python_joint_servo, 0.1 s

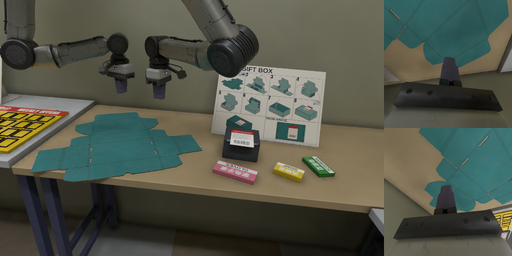R joints 24 36 -80 121 30 -89 -24, 252 -110 169, 1 0 -100, -97 -24 -1, 0. L joints -14 9 -43 119 -3 -103 49, 209 50 166, 0 0 -100, -12 99 0, 0. Torso joints 605. Base. Camera -411 -727 457, 75 52 -42, 59 -81 5
right.servo_j([0.422, 0.623, -1.388, 2.107, 0.517, -1.561, -0.412])
right.gripper.move(0.000)
left.servo_j([-0.246, 0.157, -0.749, 2.085, -0.058, -1.798, 0.863])
left.gripper.move(0.000)
torso.move(0.605)
base.move(0.000, 0.000, 0.000)

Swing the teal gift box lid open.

right.servo_j([0.423, 0.623, -1.388, 2.107, 0.518, -1.561, -0.413])
left.servo_j([-0.246, 0.156, -0.750, 2.085, -0.059, -1.799, 0.863])
base.move(0.012, -0.021, 0.127)
